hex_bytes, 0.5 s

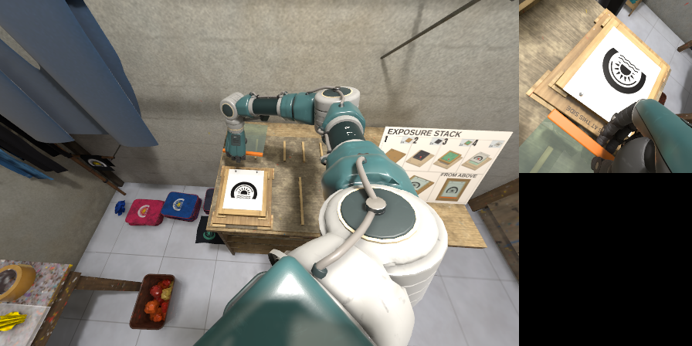R -70 629 504, 2 91 42, -6 42 -91, 11, tips 16 36 124, 21 62 125, 4 61 124, -12 58 122, -27 60 109. Base. Head -41 57. Camera 734, 0 84 54, 100 0 0

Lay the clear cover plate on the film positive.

852B905C77F07D77B0FFF800800800800800800800800800800800800800800800800800800800800
